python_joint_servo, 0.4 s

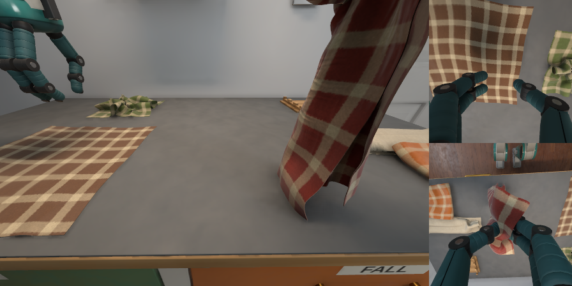R joints 120 65 -63 127 114 -96 1, 356 -113 397, 1 0 -100, -1 100 0, 0, tips 0 -6 142, 12 8 145, -12 9 145. L joints 101 82 -72 109 -83 87 51, 485 279 283, 0 1 -100, 100 1 0, 40, tips 0 29 145, 12 -28 147, -12 -28 147. Torso joints 406. Base. Head 0 30. Camera 189 0 337, 87 0 -50, 0 -100 0
right.servo_j([2.090, 1.141, -1.097, 2.216, 1.987, -1.680, 0.015])
right.gripper.move(0.000)
right.move_thumb(0.000, -0.006, 0.142)
right.move_index(0.012, 0.008, 0.145)
right.move_middle(-0.012, 0.009, 0.145)
left.servo_j([1.756, 1.423, -1.248, 1.903, -1.448, 1.513, 0.895])
left.gripper.move(0.040)
left.move_thumb(0.000, 0.029, 0.145)
left.move_index(0.012, -0.028, 0.147)
left.move_middle(-0.012, -0.028, 0.147)
torso.move(0.406)
base.move(0.000, 0.000, 0.000)
head.move(0.000, 0.524)

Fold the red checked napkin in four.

right.servo_j([2.004, 1.248, -1.094, 2.290, 1.940, -1.651, -0.047])
right.move_thumb(0.000, 0.011, 0.133)
right.move_index(0.012, -0.007, 0.138)
right.move_middle(-0.012, -0.008, 0.137)
left.move_index(0.012, -0.028, 0.146)
left.move_middle(-0.012, -0.028, 0.146)
